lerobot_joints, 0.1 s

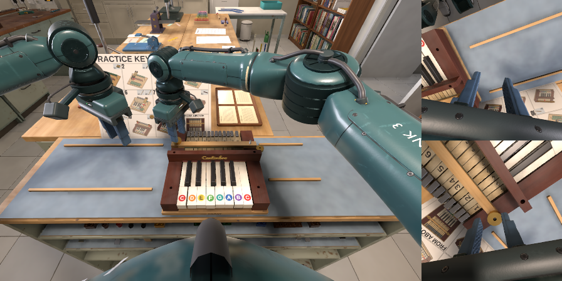R joints 96 -11 -102 52 103 -84 -5, 511 100 119, 0 0 -100, -91 40 0, 33. L joints 90 53 -79 109 93 -100 25, 432 228 182, 1 0 -100, 53 85 0, 39. Torso joints 355. Base. Head 0 45. Camera 111 1 486, 71 0 -70, 0 -100 0
{"right_j1.pos": 95.8, "right_j2.pos": -10.7, "right_j3.pos": -101.9, "right_j4.pos": 51.8, "right_j5.pos": 102.7, "right_j6.pos": -83.6, "right_j7.pos": -5.1, "right_grip.pos": 30, "left_j1.pos": 90.1, "left_j2.pos": 52.6, "left_j3.pos": -79.1, "left_j4.pos": 109.2, "left_j5.pos": 93.4, "left_j6.pos": -100.3, "left_j7.pos": 25.0, "left_grip.pos": 35, "t1.pos": 355.2, "forward.pos": 0.0, "left.pos": 0.0, "turn_left.pos": 0.0, "pan.pos": 0.1, "tilt.pos": 44.7}

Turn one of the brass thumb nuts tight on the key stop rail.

{"right_j1.pos": 97.5, "right_j2.pos": -4.6, "right_j3.pos": -102.7, "right_j4.pos": 58.4, "right_j5.pos": 103.6, "right_j6.pos": -82.8, "right_j7.pos": -8.8, "right_grip.pos": 33, "left_j1.pos": 90.4, "left_j2.pos": 48.5, "left_j3.pos": -80.0, "left_j4.pos": 106.1, "left_j5.pos": 92.9, "left_j6.pos": -100.0, "left_j7.pos": 47.9, "left_grip.pos": 35, "t1.pos": 357.0, "forward.pos": 0.0, "left.pos": -0.1, "turn_left.pos": 0.0, "pan.pos": 0.1, "tilt.pos": 44.7}
